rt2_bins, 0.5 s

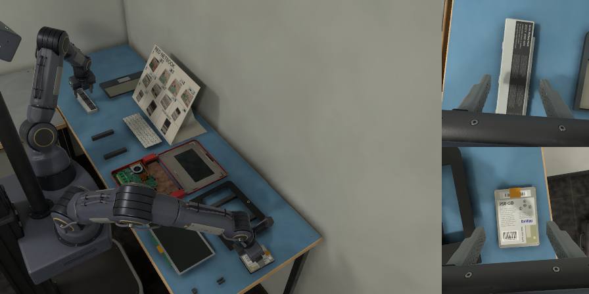R 503 -552 57, 36 -2 -93, -6 -100 0, 84. L 336 595 59, -2 34 -94, 100 7 0, 66. Base. Camera -8 -1016 1160, 44 58 -68, 83 -56 5

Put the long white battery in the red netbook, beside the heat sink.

0 128 128 128 128 128 128 61 128 127 120 128 128 126 102 128 128 128
